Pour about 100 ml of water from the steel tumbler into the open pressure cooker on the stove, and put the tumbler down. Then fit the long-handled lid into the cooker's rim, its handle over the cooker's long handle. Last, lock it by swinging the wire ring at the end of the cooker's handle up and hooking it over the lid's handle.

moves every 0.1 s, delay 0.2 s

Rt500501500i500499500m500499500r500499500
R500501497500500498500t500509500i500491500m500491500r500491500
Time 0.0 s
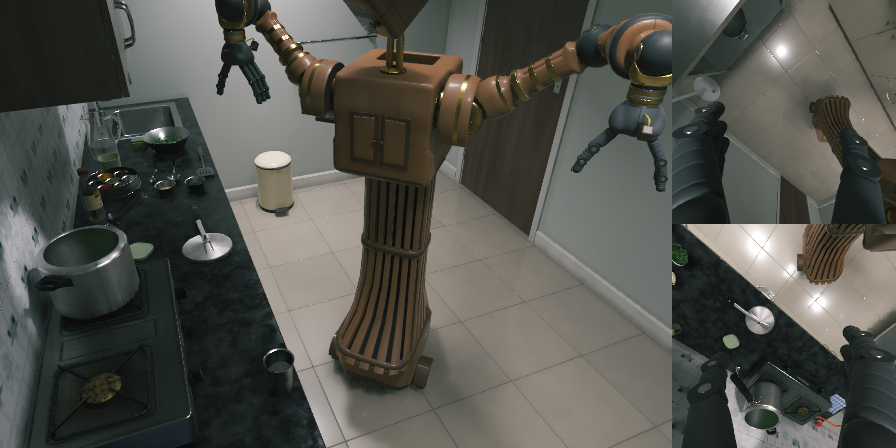C533 R431607600500600500592500460126t500425645i523574647m500574647r477574647e434564684 L643607470500600500408500540126t500576645i523426647m500426647r477426647e659565553

R500503492500501495500t500512500i500488500m500488500r500488500
R499507482499502489500t500511500i500489500m500489500r500489500
R499512471498503482500t500502501i500500501m500500501r500500501
R498519460498505476500t500514502i500494501m500494501r500494501
R497526453497507471500t500500499i500498499m500498499r500498499
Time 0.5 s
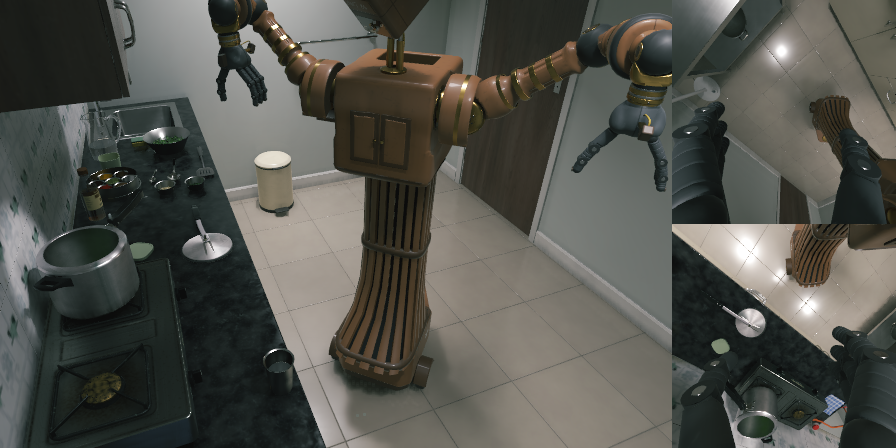C533 R432609594512599499590488458108t500436646i523561647m500561647r477561647e432563680 L644607470500600500408500540126t500576645i523426647m500426647r477426647e659565553

R498530450496510468500t500501499i500499499m500499499r500499499
R500533451495512467500t500498499i500502499m500502499r500502499
R503534455494513468500t500515501i500493501m500493501r500493501
R506533459493514468500t500500499i500499500m500499500r500499500
R508532462491516469500t500508500i500495500m500495500r500495500
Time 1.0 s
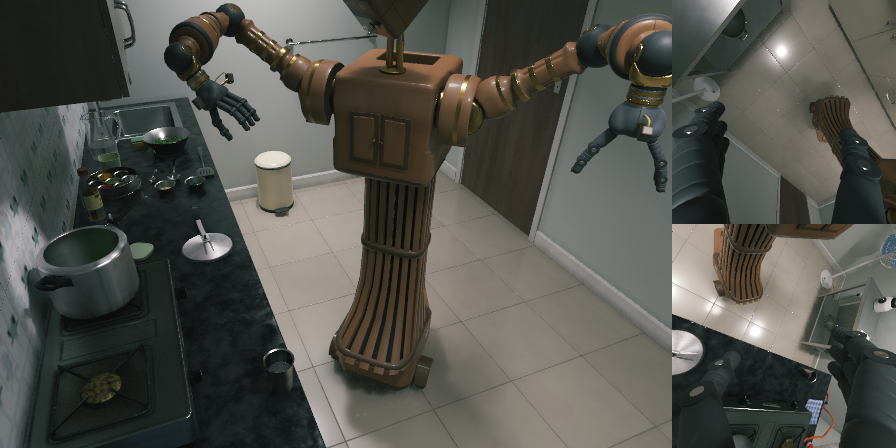C533 R433625568563576487561441447105t500438646i523561647m500561647r477561647e417568660 L643607470500600500408500540126t500576645i523426647m500426647r477426647e659565553

R509530465490518471500t500493498i500503499m500503499r500503499
R508528469490521473500 L500499501
R506527472490524475500
R504526476492525477500
R502525480493526480500
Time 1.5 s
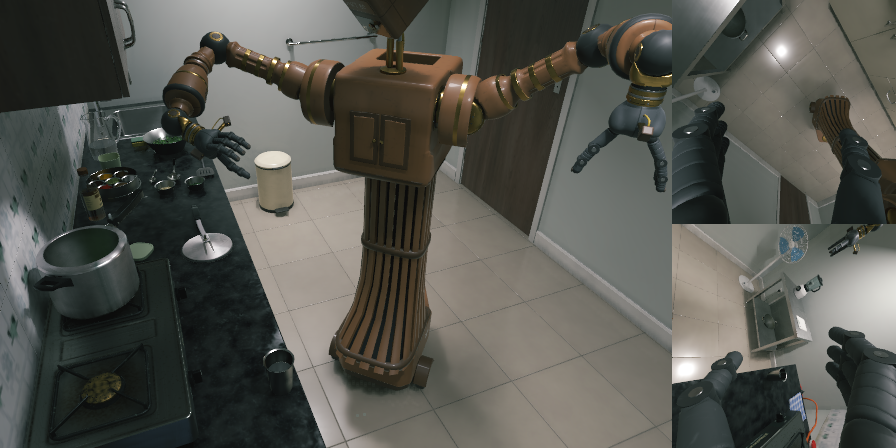C533 R437641547584529453501414448101t500440645i523559647m500559647r477559647e404587652 L643607470500600500408500540126t500576645i523426647m500426647r477426647e659565553

R501523484495525484500
R500519488498521488500e503556527
R500516491499518491500e504538519
R500515493500517492500e504527512
R500517494502517493500
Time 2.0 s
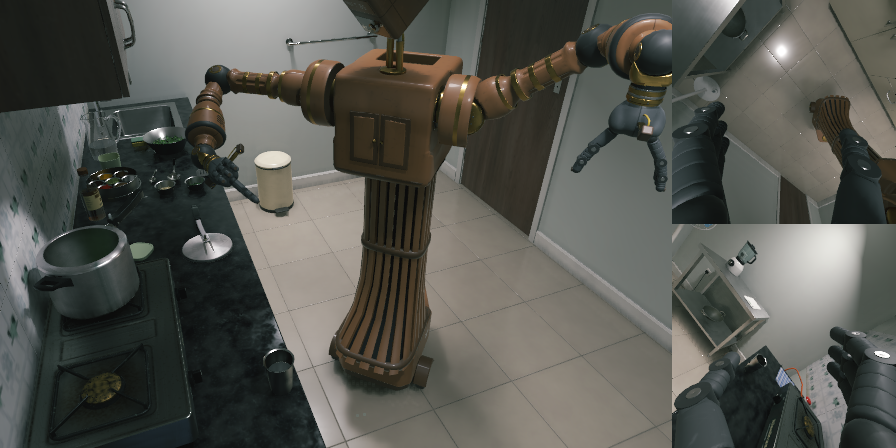C533 R437653538560500420454418466103t500438645i523559647m500559647r477559647e401616662 L643607470500600500408500540126t500576645i523426647m500426647r477426647e659565553

R500519494503518492500
R500519494503519492500
R501519494504518492500
R502520492506517492500
R501519490507516492500
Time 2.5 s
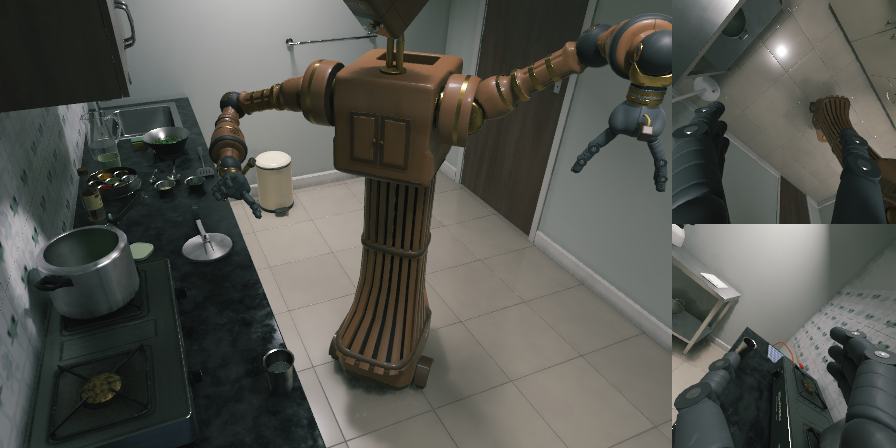C533 R436663534529497404434427482103t500438645i523560647m500560647r477560647e408642672 L643607470500600500408500540126t500576645i523426647m500426647r477426647e659565553

R502518487507513493500
R503518485507510493500
R504519483508508492500
R503521479509506492500
R505522475509504491500
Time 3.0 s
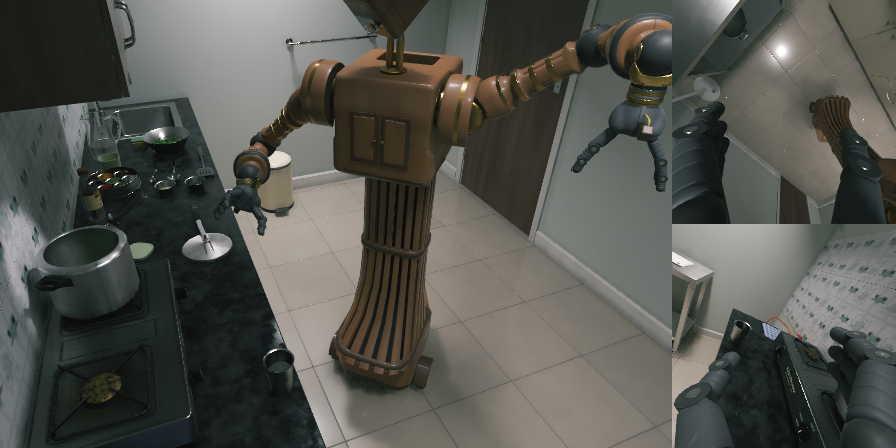C533 R436674527505507400421440492103t500438645i523560647m500560647r477560647e432680672 L643607470500600500408500540126t500576645i523426647m500426647r477426647e659565553

R506523471509503490500
R509528462509500489500
R514532455510497488500
R518532453509494488500
R519530451508492488500
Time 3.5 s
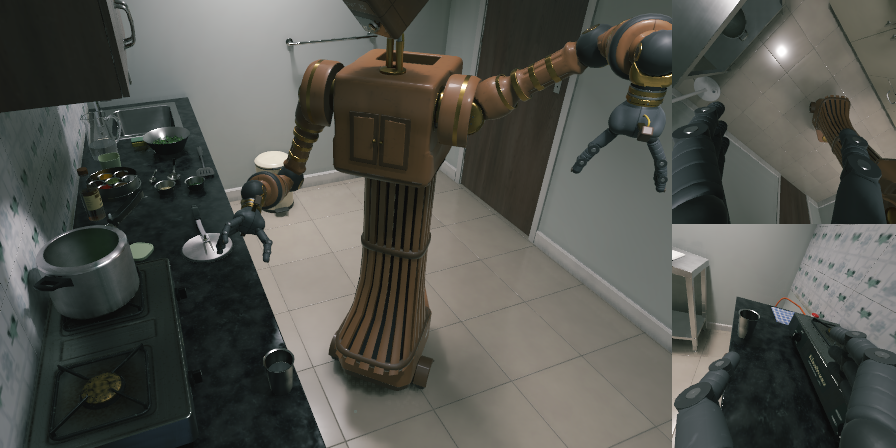C533 R440688510503523403410457487104t500438645i523560647m500560647r477560647e458703648 L643607470500600500408500540126t500576645i523426647m500426647r477426647e659565553

R520531448507491488500
R519533447506491488500
R517535450506491488500
R515534455506492489500 L500499501
R511529463505495490500 L499499501
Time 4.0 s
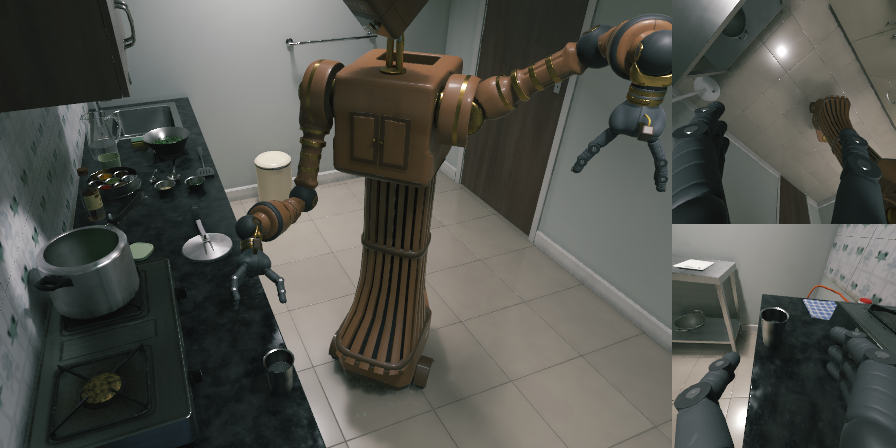C533 R452706482525533409407482468104t500438645i523560647m500560647r477560647e472705615 L644607470500600500408500540126t500576645i523426647m500426647r477426647e659566553

R506525472504497491500 L498499500
R502519481503498494500 L498500499
R501511489502499497500
R500504496
hold
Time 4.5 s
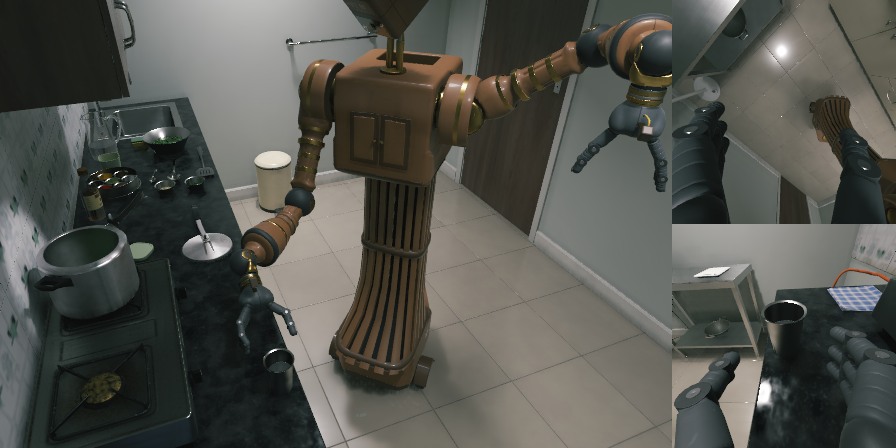C533 R458720465539534414409499459104t500438645i523560647m500560647r477560647e470697595 L643608470500600500408500540126t500576645i523426647m500426647r477426647e659565553

L500499501
L500499500
R500501499t500507500i500496500m500496500r500496500
R502502495t500515500i500488500m500488500r500488500
R505504490i500488500m500488500r500488500
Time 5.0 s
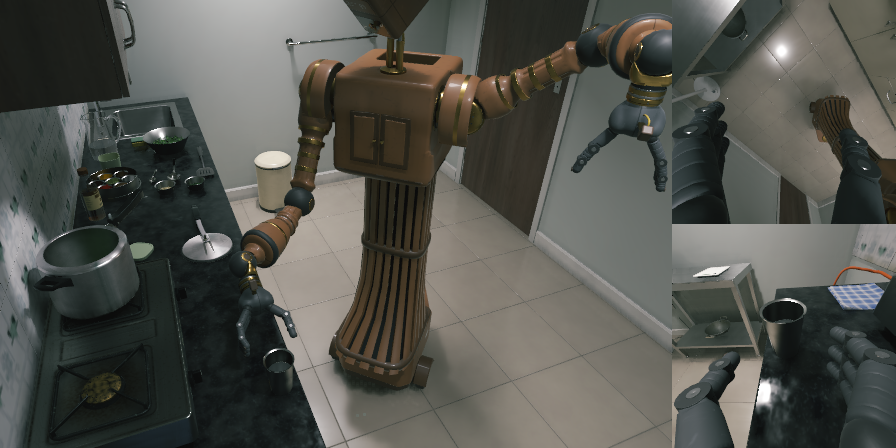C533 R458720465538534414409500459103t500438645i523560647m500560647r477560647e470696593 L643607470500600500408500540126t500576645i523426647m500426647r477426647e658565553

R509507481t500509500i500488500m500488500r500488500
R512510472i500488500m500488500r500488500
R514512468t500503500i500488500m500488500r500488500 L500500500
R513512469t500505500i500488500m500488500r500488500
R510509477t500508500i500488500m500488500r500488500
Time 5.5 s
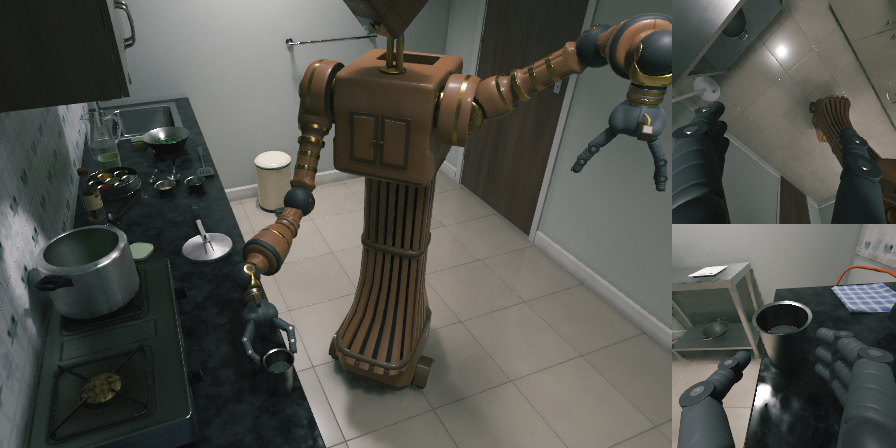C533 R463724454539534414409500459074t500451645i523543647m500543647r477543647e471691585 L643607470500600500408500540126t500576645i523426647m500426647r477426647e659565553

R506505486t500509500i500501500m500495500r500495500
R503502494t500511500m500495500r500495500
R501500499t500508500m500501500r500496500 L500499502
Rt500505499i500493499m500495499r500496499
Rt500511498i500488499m500490498r500492498
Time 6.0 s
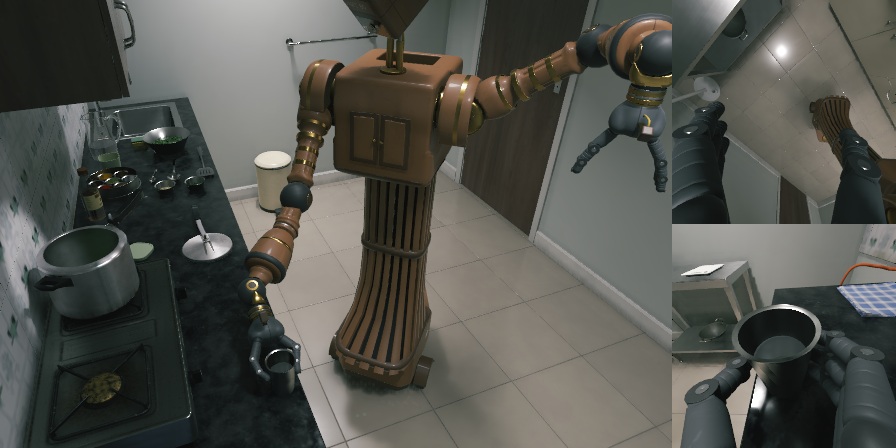C533 R467728445539534414409500459056t500460645i523537647m500533647r477532647e470680572 L643607470500600500408500540126t500576645i523426647m500426647r477426647e659565553

Rt500517496i500485498m500486497r500489497
Ri500490499r500490498
R500499501500500499500t500519496i500490498m500487497r500489498
Rm500487498
R500499500500500500500
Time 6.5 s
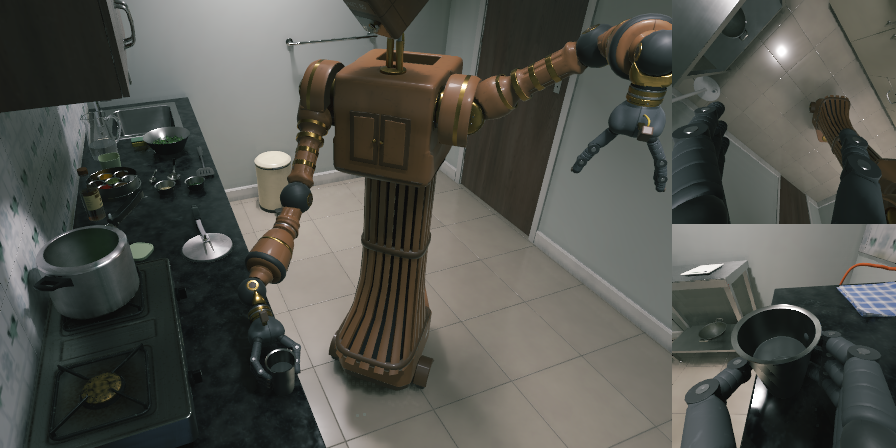C533 R467728445539534414409500459053t500460645i523532646m500532646r477530646e470680573 L643607470500600500408500540126t500576645i523426647m500426647r477426647e659565553

Ri500491499
hold
hold
hold
hold
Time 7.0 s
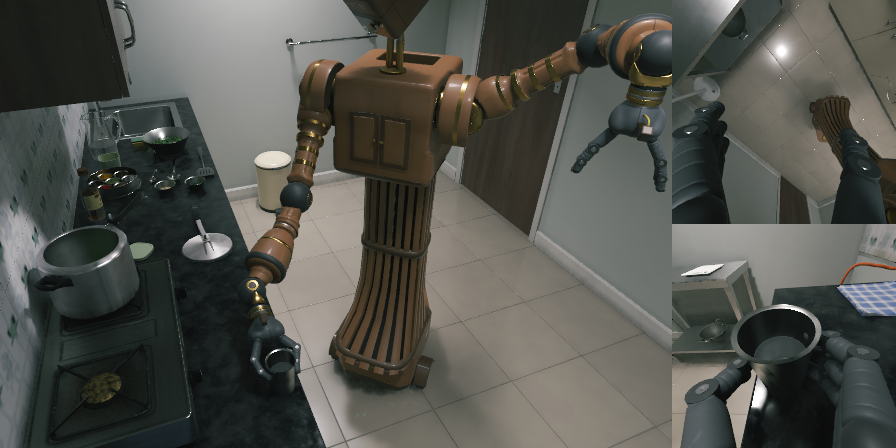C533 R467728445539534414409500459053t500460645i523531647m500531647r477530646e470680572 L643607470500600500408500540126t500576645i523426647m500426647r477426647e659565553

hold
hold
R500498501
hold
hold
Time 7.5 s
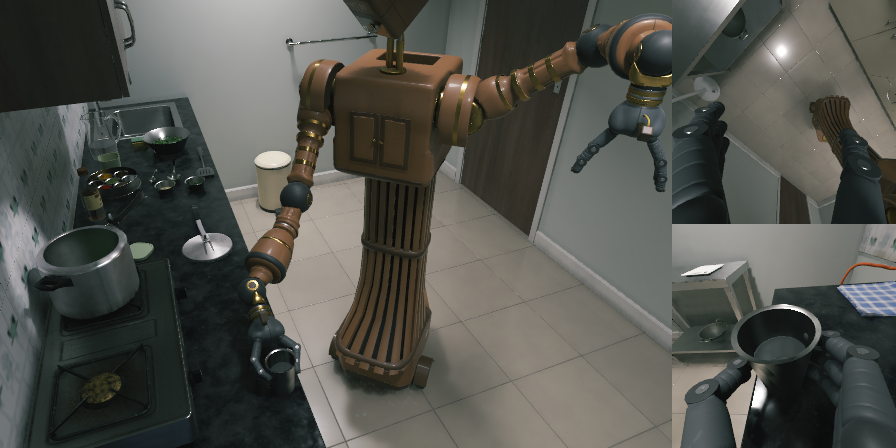C533 R467728445539534414409500459053t500460645i523531647m500531647r477530646e470680572 L643607470500600500408500540126t500576645i523426647m500426647r477426647e659565553

R500499500
R500498500
R500494500
R500489501
R500479501
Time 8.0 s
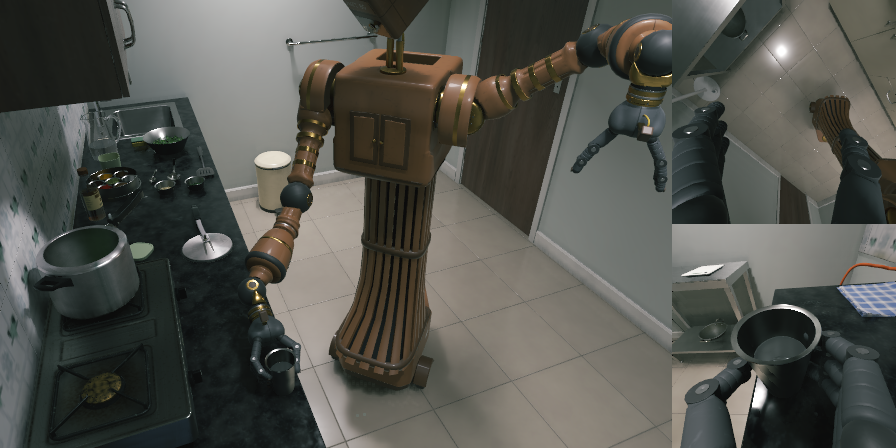C533 R467727445539534414409500459053t500460645i523531647m500531647r477530646e470681573 L643607470500600500408500540126t500576645i523426647m500426647r477426647e659565553

R498470502500501500500
R489462506500504500500 L501499501
R479459511500507500500
R470461516500510500500
R465464519499512500500
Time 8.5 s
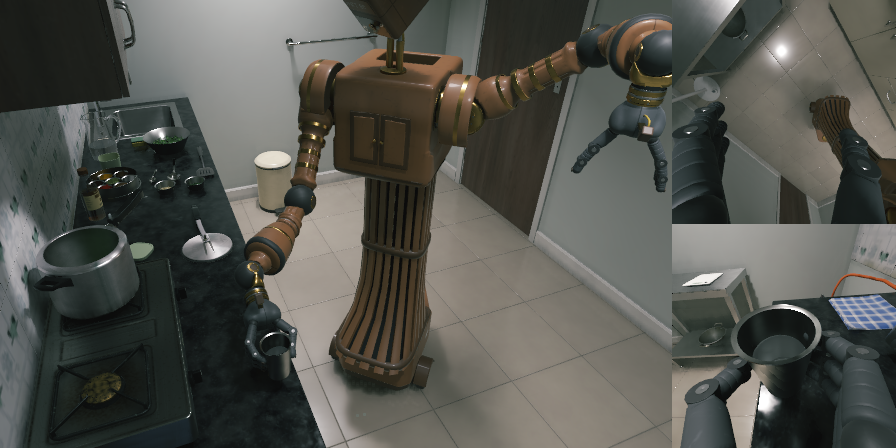C533 R463713447535535413407500463053t500460645i523531647m500531647r477530646e472686577 L643607470500600500408500540126t500576645i523426647m500426647r477426647e659565553

R463465519499513500500
R462466519500513500500
R463465519500514500500
R463466519499514500500
R463465518499513500500
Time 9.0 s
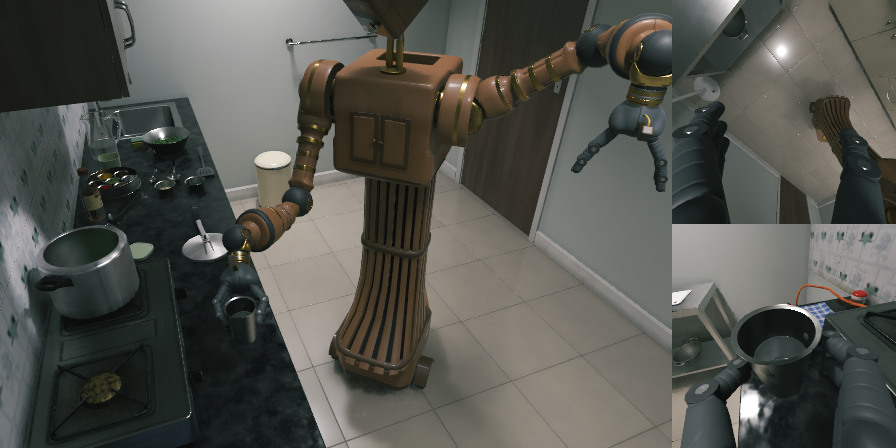C533 R443694457513535407401500486053t500460645i523531647m500531647r477530646e469692587 L643607470500600500408500540126t500576645i523426647m500426647r477426647e659565553

R463466518500513500500
R463465519500514500500
R463466519500514500500
R463465518500513500500
R462465518500513500500
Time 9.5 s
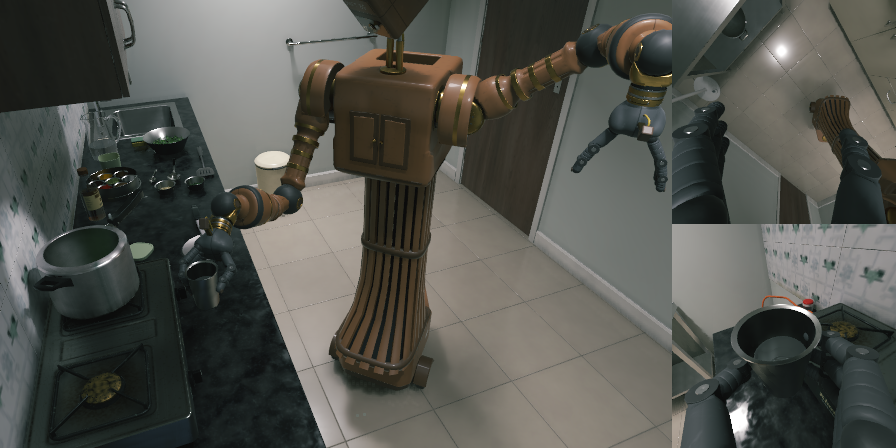C533 R422675467489535407401500512053t500460645i523531647m500531647r477530646e461693592 L643607470500600500408500540126t500576645i523426647m500426647r477426647e659565553

R462467519500513500500
R462468519500513501500
R460470520501512503500
R458474521503511505500
R456479521504509506500
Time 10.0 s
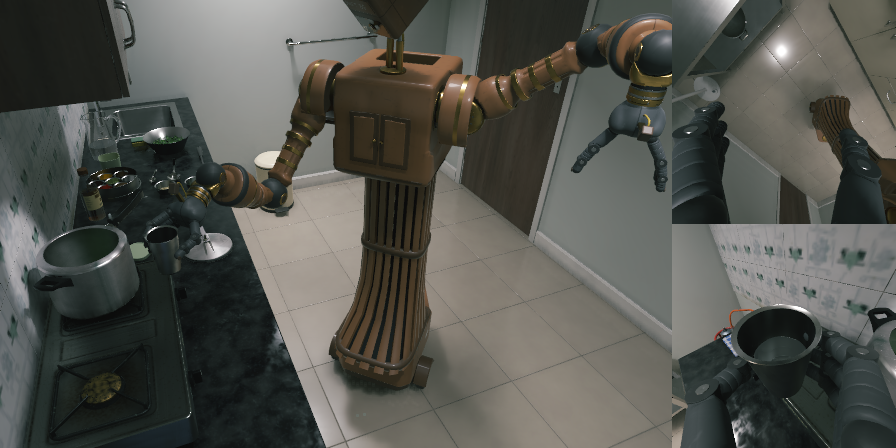C533 R400657477467534412406499535053t500460645i523531647m500531647r477530646e448687592 L643607470500600500408500540126t500576645i523426647m500426647r477426647e659565553

R454484522505507508500
R453489523507505510500
R453493523509503512500
R452497523510502513500
R452499524510501513500
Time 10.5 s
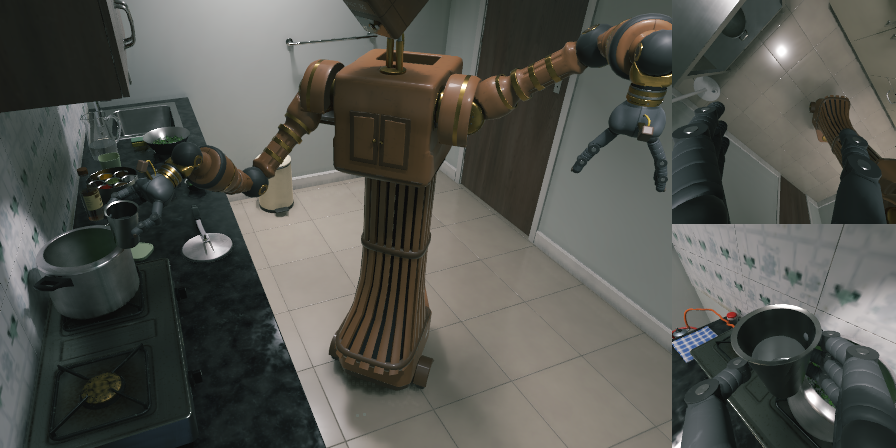C533 R374648489450536421413481546053t500460645i523531647m500531647r477530646e433679597 L643607470500600500408500540126t500576645i523426647m500426647r477426647e659565553

R452499524510501513500
R452499524510501513500i500490498
R453500523509501513500
R456500522509501513500
R463500518508500511500
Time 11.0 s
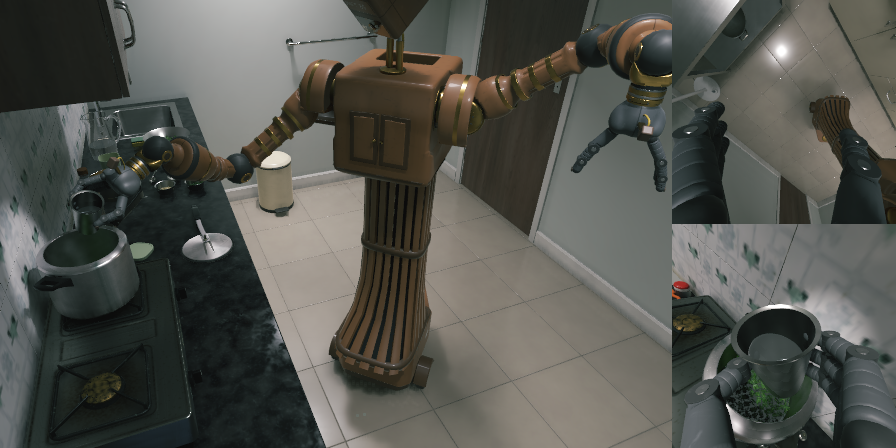C533 R347648502440537429422452541053t500460645i523531647m500531647r477530646e421671605 L643607470500600500408500540126t500576645i523426647m500426647r477426647e659565553

R470499515506500509500
R480499511504501506500
R489499506503501503500
R495499503
hold
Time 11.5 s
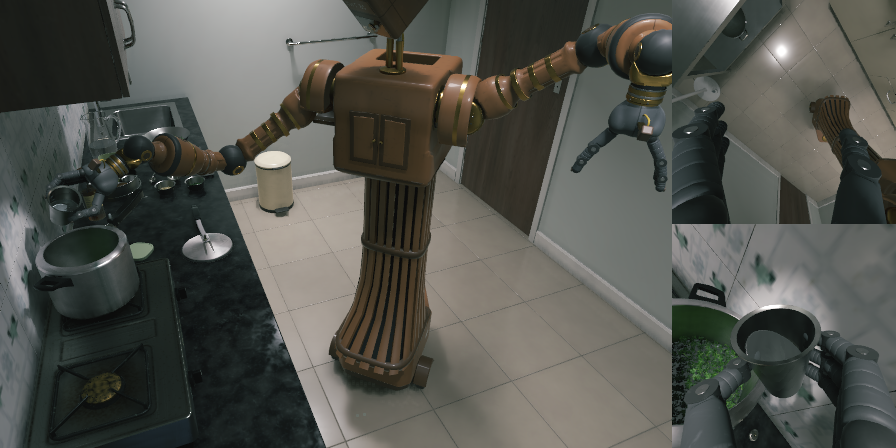C533 R330649510433535434432436535053t500460645i523531647m500531647r477529646e415666610 L643607470500600500408500540126t500576645i523426647m500426647r477426647e659565553

hold
R501499501500500501500
hold
hold
hold
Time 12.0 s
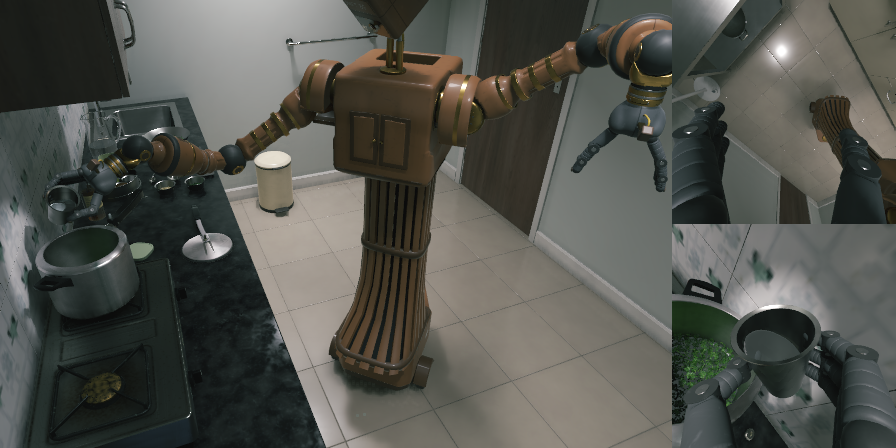C533 R329649510433534434433434534053t500460645i523531647m500531647r477529646e415666610 L643607470500600500408500540126t500576645i523426647m500426647r477426647e659565553

hold
hold
hold
hold
R500499500501499501500
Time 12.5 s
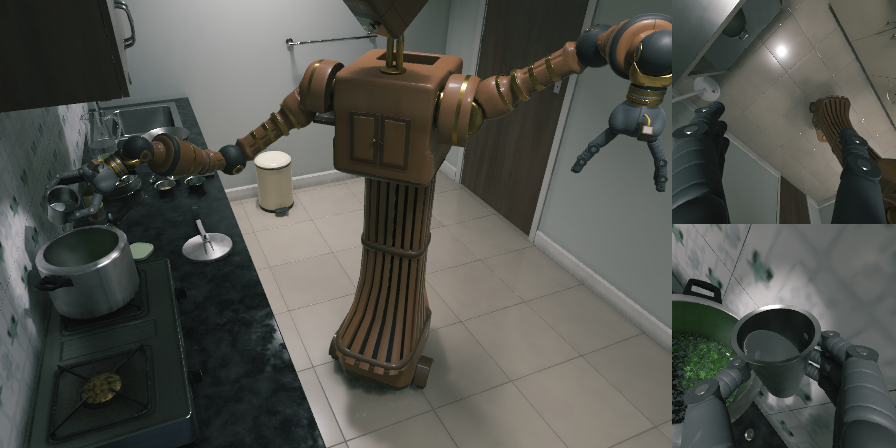C533 R329649510433534434433434534053t500460645i523531647m500531647r477529646e415666610 L643607470500600500408500540126t500576645i523426647m500426647r477426647e659565553

R500499500503498503500
R500500499506497506500
R500501499509496509500
R500501499510495509500
R500501499509495508500
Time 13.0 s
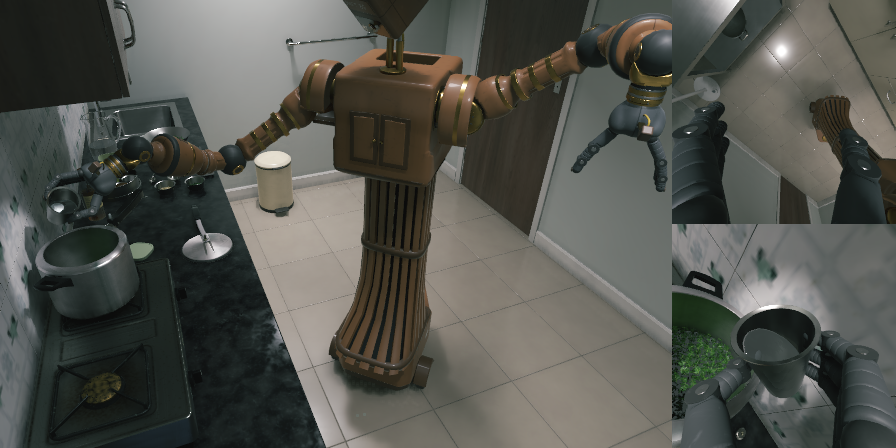C533 R329649510433534434436428527053t500460645i523531647m500531647r477529646e415666610 L643607470500600500408500540126t500576645i523426647m500426647r477426647e659565553

R500500499507496507500
R500500499506497507500
R501499499506497506500
R501499499506497505500
R501498499505497505500
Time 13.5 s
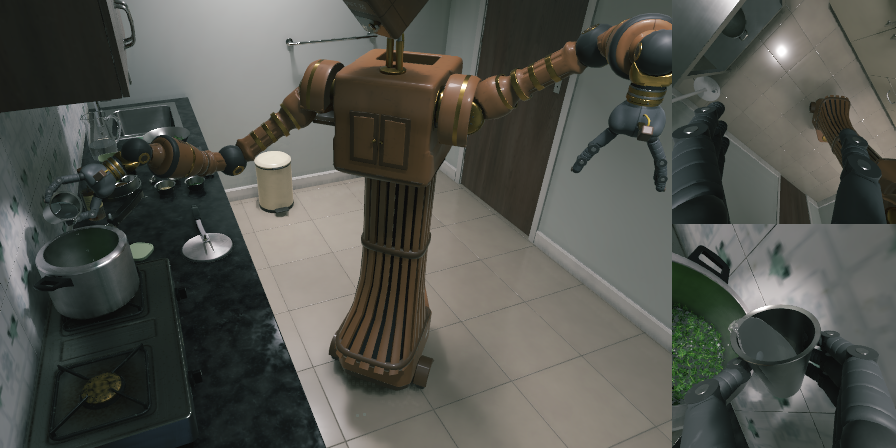C533 R329650509433534434446416511053t500460645i523531647m500531647r477529646e415666609 L643607470500600500408500540126t500576645i523426647m500426647r477426647e659565553

R501498499505498505500
R501498499506498506500
R502498499506497506500
R502497499505497505500
R501497499505497505500
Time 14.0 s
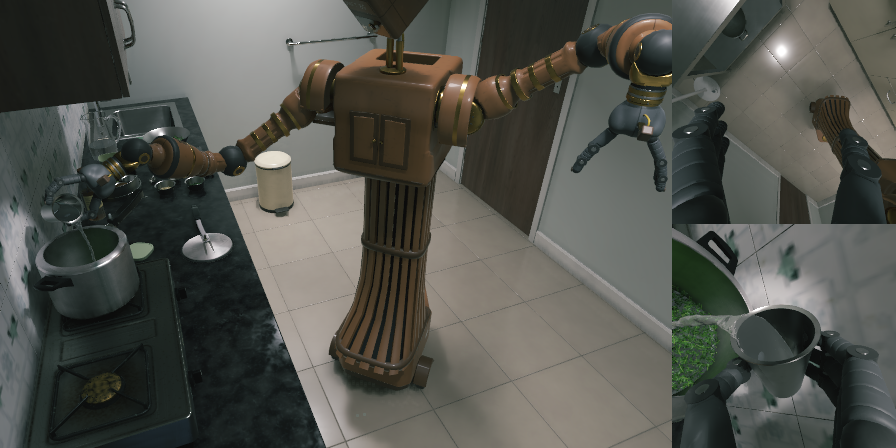C533 R329650508433535435455411499053t500460645i523531647m500531647r477529646e416666608 L643607470500600500408500540126t500576645i523426647m500426647r477426647e659565553

R501497499505497505500
R501498499505498505500
R501498499503499503500
R501498500502499502500
hold
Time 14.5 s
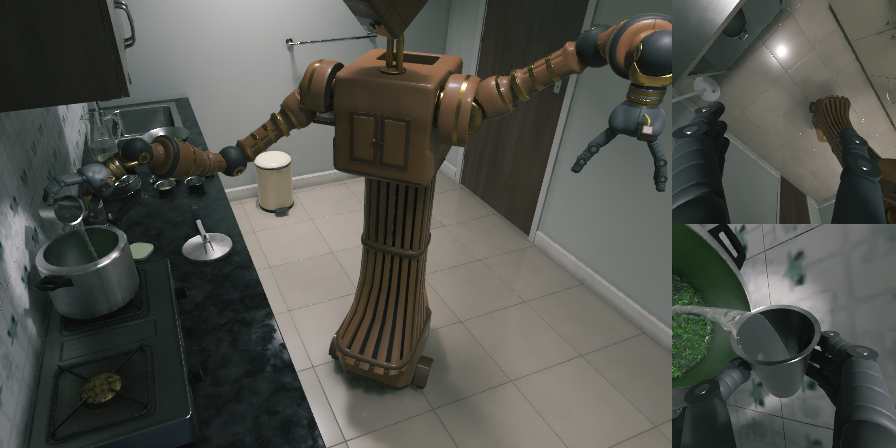C533 R329649507433534435464407489053t500460645i523531647m500531647r477529646e416666607 L643607470500600500408500540126t500576645i523426647m500426647r477426647e659565553

hold
hold
R500500500
hold
hold
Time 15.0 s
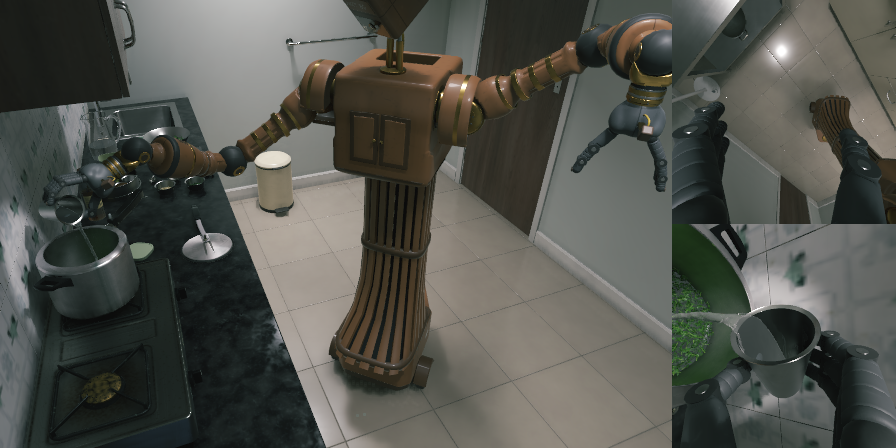C533 R330649507433534434465407487053t500460645i523531647m500531647r477529646e416666607 L643607470500600500408500540126t500576645i523426647m500426647r477426647e659565553

hold
hold
R500499501499501498500
R500500502497502497500
R500501503493503494500
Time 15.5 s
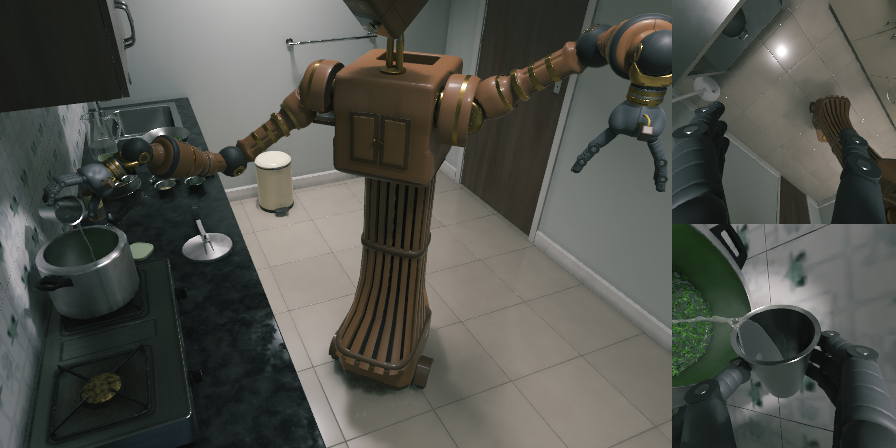C533 R329649507433534435465407487053t500460645i523531647m500531647r477529646e416666607 L643607470500600500408500540126t500576645i523426647m500426647r477426647e659565553

R499502504490504491500
R498501504489505490500
R499501503489506489500
R500500503488506489500
R501497503488506489500
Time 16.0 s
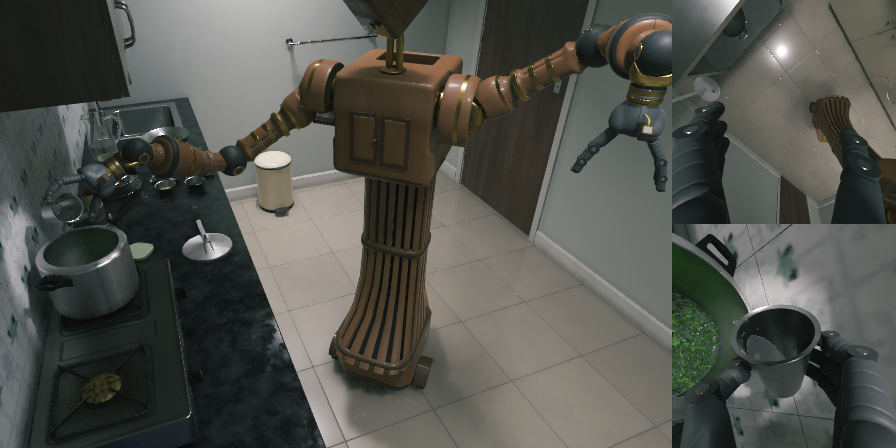C533 R329650508433534434451413505053t500460645i523531647m500531647r477529646e415666608 L643607470500600500408500540126t500576645i523426647m500426647r477426647e659565553

R501496503488506488500
R501496502488506488500
R501496502488506489500
R501496502489506489500
R502497502489506490500
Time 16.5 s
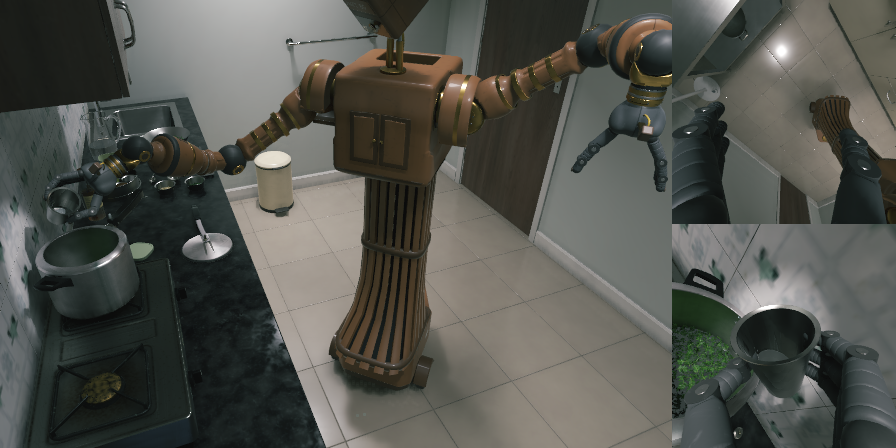C533 R329649510433534434435430530053t500460645i523531647m500531647r477529646e415666610 L643607470500600500408500540126t500576645i523426647m500426647r477426647e659565553

R502496501490505491500
R501497501493504493500
R501498501495502495500
hold
hold
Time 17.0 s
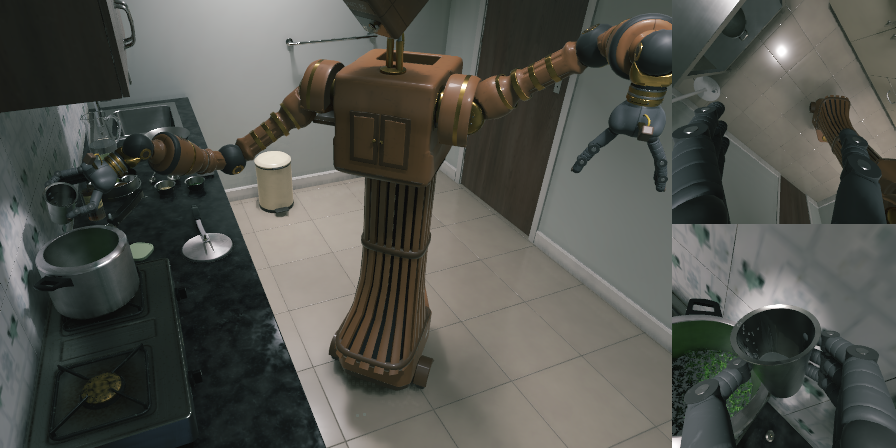C533 R330647510433534435428448547053t500460645i523531647m500531647r477529646e415666610 L643607470500600500408500540126t500576645i523426647m500426647r477426647e659565553

R501499500
R507499497499500499500
R515499493498500497500
R527499488496499495500
R538499483494498493500
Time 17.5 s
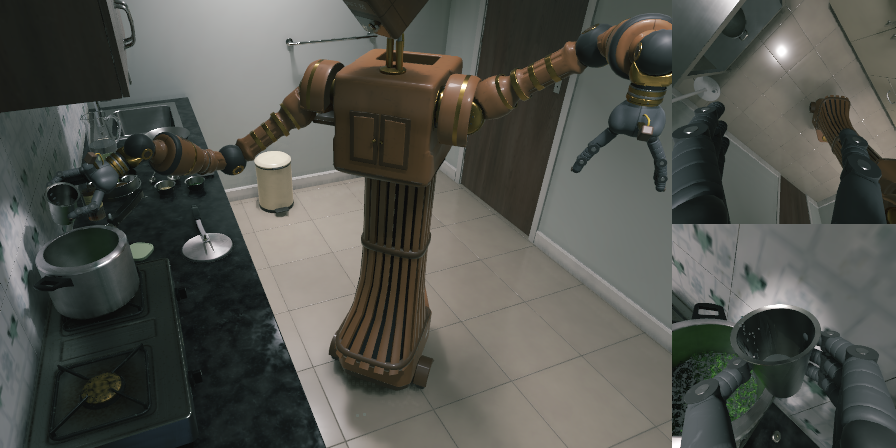C533 R332648509434535434427452548053t500460645i523531647m500531647r477529646e415666610 L643607470500600500408500540126t500576645i523426647m500426647r477426647e659565553

R544499479493498491500
R546499478493497490500
R547500478493497491500
R547500478493497491500
R547499478493497490500
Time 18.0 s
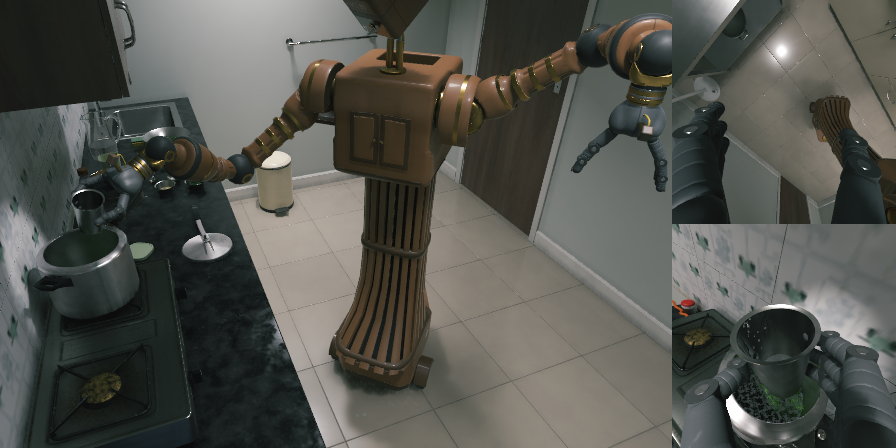C533 R354648499442536427419469550053t500460645i523531647m500531647r477529646e421672606 L643607470500600500408500540126t500576645i523426647m500426647r477426647e659565553

R547500478493497490500
R547503478494496491500
R546506478494495493500
R545511479495494494500
R544516480496492494500
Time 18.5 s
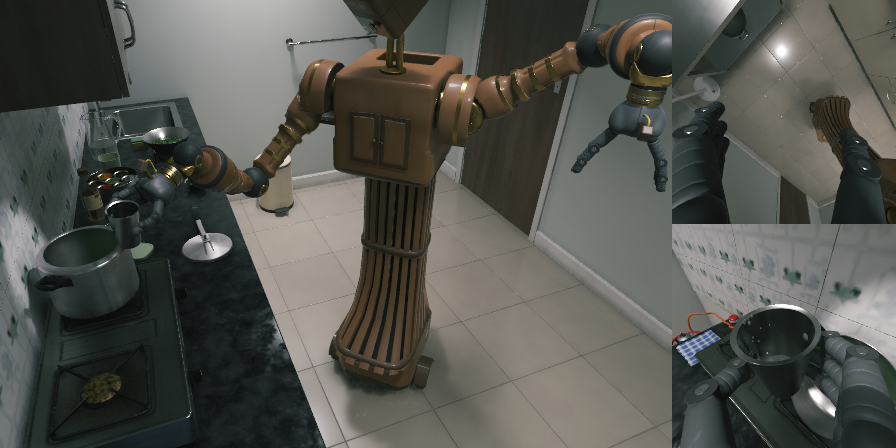C533 R380649486453536420412490547053t500460645i523531647m500531647r477529646e434680596 L643607470500600500408500540126t500576645i523426647m500426647r477426647e659565553

R542520480498490496500
R540524481499489497500
R538527482499488498500
R537530483499487499500
R536531483499487500500
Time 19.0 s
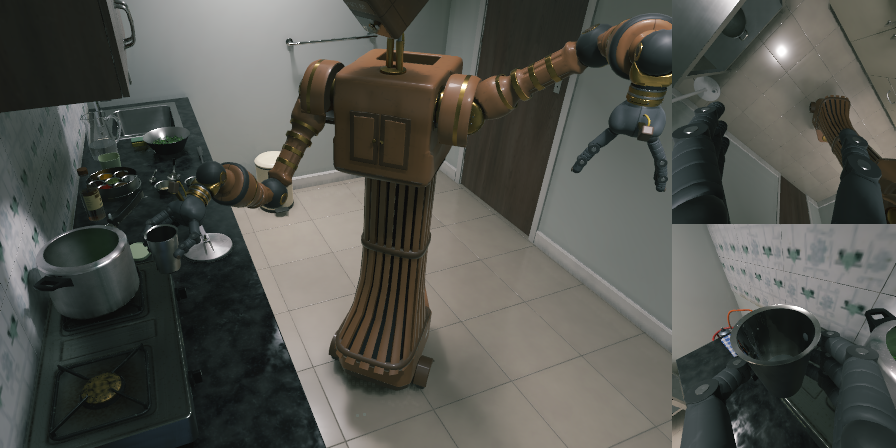C533 R404660475470535411405500532053t500460645i523531647m500531647r477529646e449687592 L643607470500600500408500540126t500576645i523426647m500426647r477426647e659565553

R536532483500487500500
R536532483500487500500
R536531483500487500500
R536531483500487500500
R536531483500487500500
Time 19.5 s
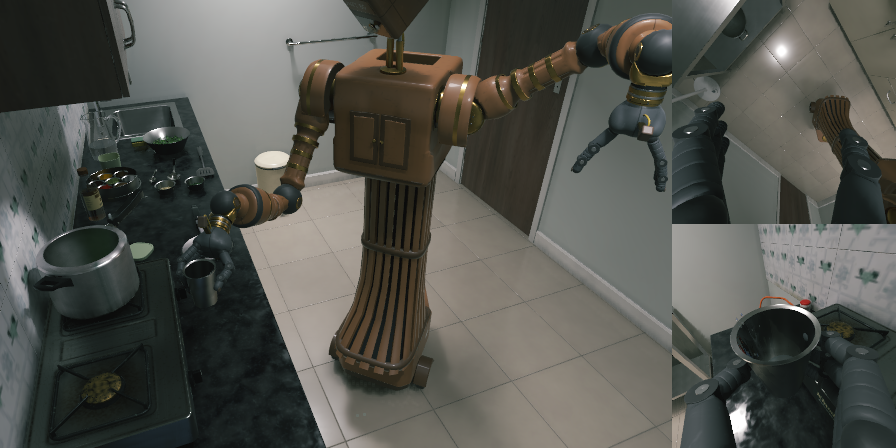C533 R425678465492534406400500508053t500460645i523531647m500531647r477529646e460692592 L643607470500600500408500540126t500576645i523426647m500426647r477426647e659565553

R536532483500487500500
R536531482500487499500
R536531482500487499500
R536530483500487500500
R536531483500487500500
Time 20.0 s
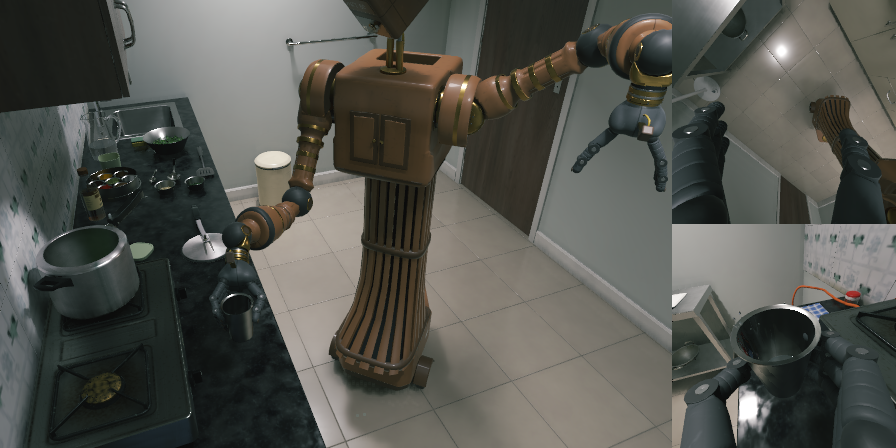C533 R445695455515535407401500484053t500460645i523531647m500531647r477529646e469692588 L643607470500600500408500540126t500576645i523426647m500426647r477426647e659565553

R535532483500487500500
R531532485500489500500
R524533488500491500500
R514535494500495500500
R505533498500498500500
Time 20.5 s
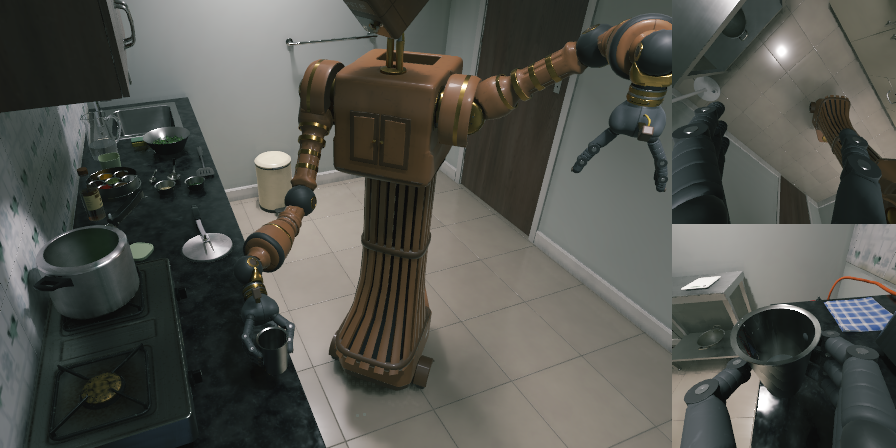C533 R465714446536534413408500462053t500460645i523531647m500531647r477529646e472687579 L643607470500600500408500540126t500576645i523426647m500426647r477426647e659565553

R501525501
R499514501
R499509501
R500504500
R500501500
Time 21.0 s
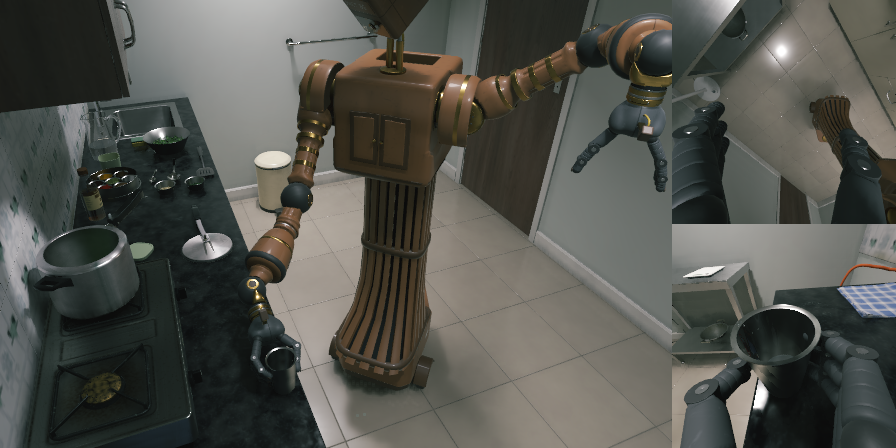C533 R467727446539534414409500459053t500460645i523531647m500531647r477529646e470681573 L643607470500600500408500540126t500576645i523426647m500426647r477426647e659565553

hold
hold
Rt500510499i500495499m500494499r500495499
Rt500501500i500500501m500499500r500499500
Rt500498500i500502500m500502500r500502500
